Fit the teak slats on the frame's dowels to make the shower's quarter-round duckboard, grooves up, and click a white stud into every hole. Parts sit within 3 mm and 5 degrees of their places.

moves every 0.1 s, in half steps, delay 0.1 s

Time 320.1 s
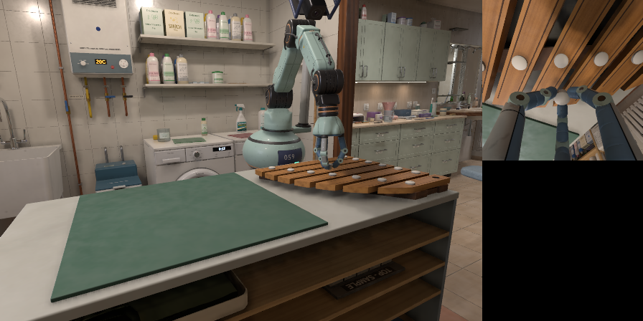C512 R570552465503600494545494411020t500482646i515508646m484509646e558439540

R607502494
R607502494
R607500494
R608500496
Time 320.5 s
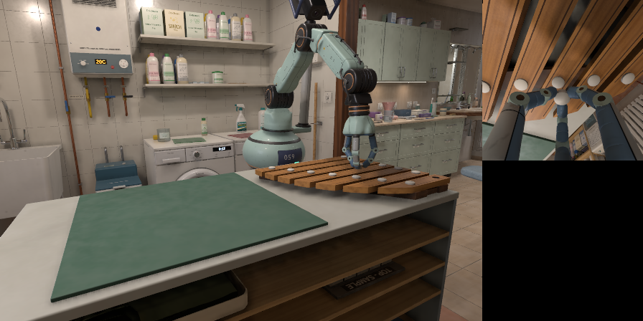C512 R596552464503600494545494411020t500482646i515508646m484509646e572444539

R609500494
R607500494
R606502496
R606502496
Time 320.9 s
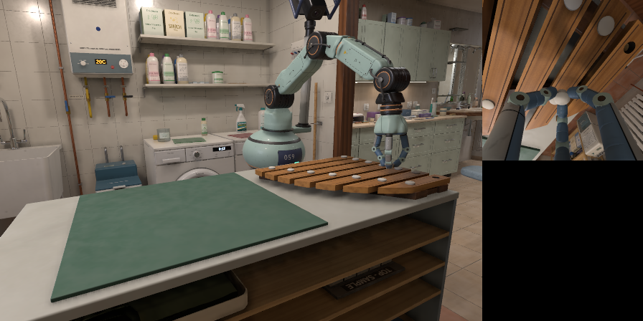C512 R620552463503600494545494411020t500482646i515508646m484509646e584453538

R606502496
R607508494
R603514493
R580516495
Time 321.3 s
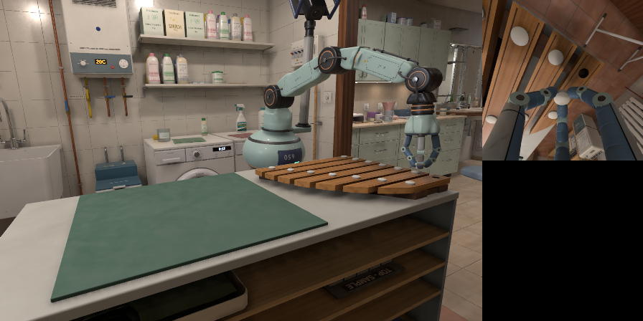C512 R643554461503600494545494411020t500482646i515508646m484509646e595471536

R555514497
R529508497
hold
hold
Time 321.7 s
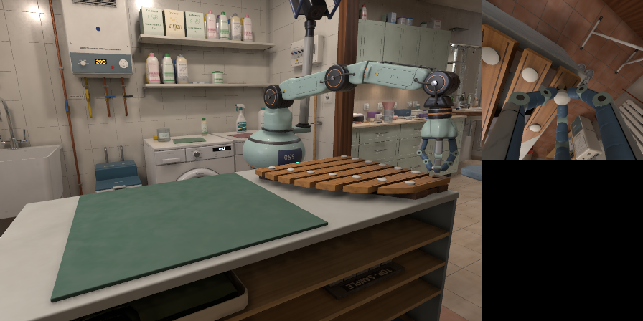C512 R650556461503600494545494411020t500482646i515508646m484509646e599481536

hold
R500500500
hold
hold
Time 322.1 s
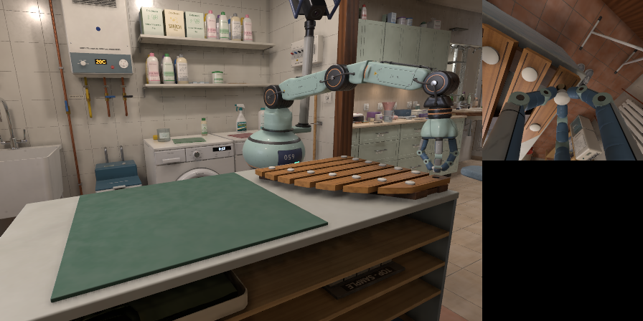C512 R650556461503600494545493411020t500482646i515508646m484509646e599481536

R500514500
R500526500
R500526500
R500516500
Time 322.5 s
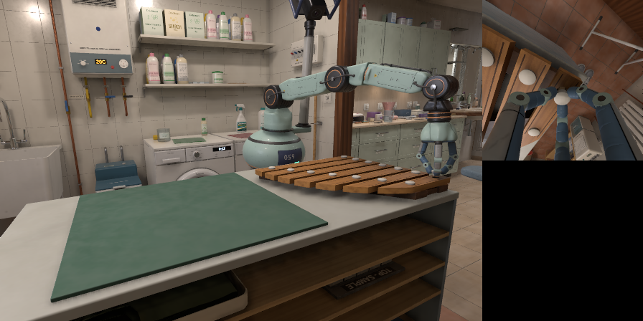C512 R650559461503600494545493411020t500482646i515508646m484509646e600482536

R500510500
hold
hold
hold
hold
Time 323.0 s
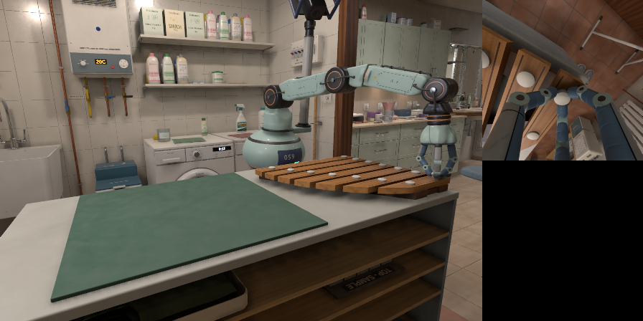C512 R650561461503600494545493411020t500482646i515509646m484509646e600483536

Rt500507497i491495496m510494495
Rt500499500i499500500m501500500
Rt500498500i502501500m498501500
Rt500496500i503502500m497502500
Rt500496500i503501499m497501499
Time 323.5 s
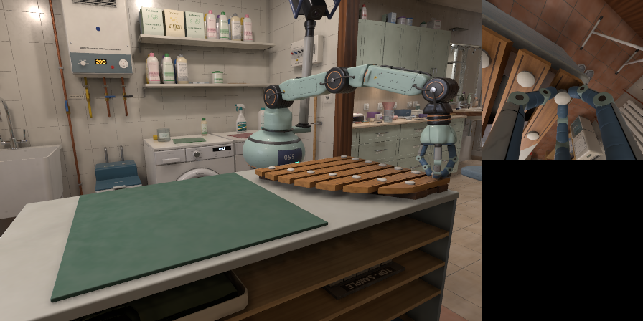C512 R650561461503600494545493411024t500481646i517510647m482510647e600484536

hold
Rt500495501
hold
Rt500495501
Rt500495502
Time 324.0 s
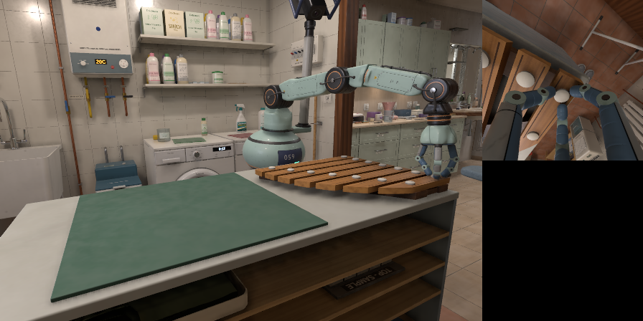C512 R650561461503600494545493411029t500478645i519511646m479511646e600484536

R500494500
R500480498t500495502
R506476487496500497500t500500501i502501500m499501500
R513486472489500494500t500502500
R513508472489500494500
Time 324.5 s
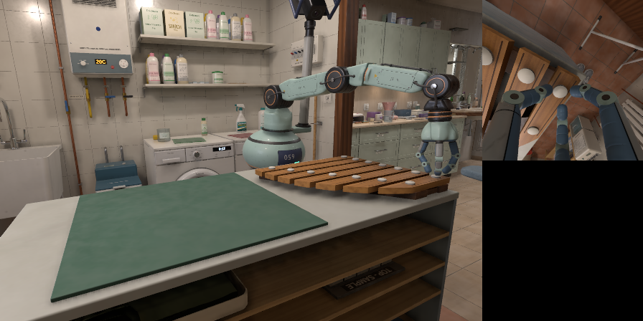C512 R651558459504600492545491411032t500474647i520511646m479512646e600485535

R507522483
R503530492
R503540494
R503544494t500498501
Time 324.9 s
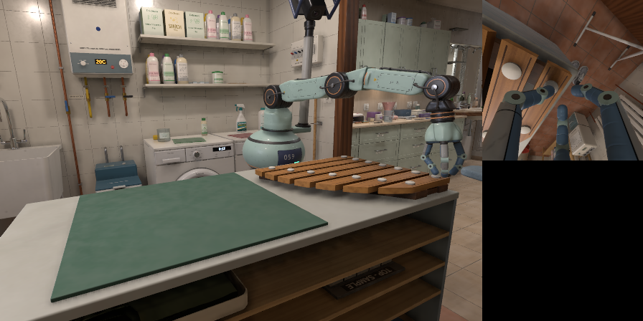C512 R652559456506599488545487412031t500478645i521512646m478512646e600491535

Rt500496503
Rt500494504
Rt500493505
Rt500492506
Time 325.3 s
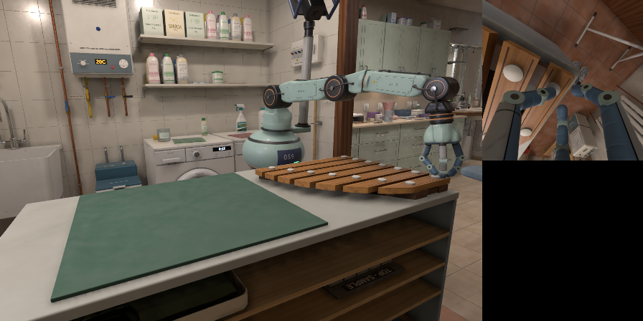C512 R652560457506599489545488412030t500480643i521512646m478512646e600491535

R506526489t500475505i513507500m488507500
R506508491t500463504i519511500m482511500
R503482496t500459503
R494450509t500460501
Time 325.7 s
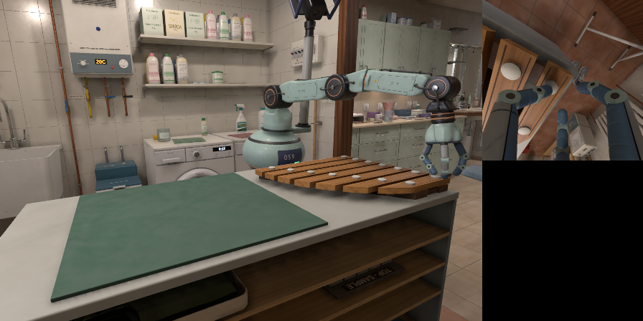C512 R652558456506599489545488411071t500453647i536521647m464521646e600487535

R486428524500500500500t500493499m496502500
R473426540504500503500t500511500i501501500
R467436551506500503500t500516500
R464440555508500503500t500510500
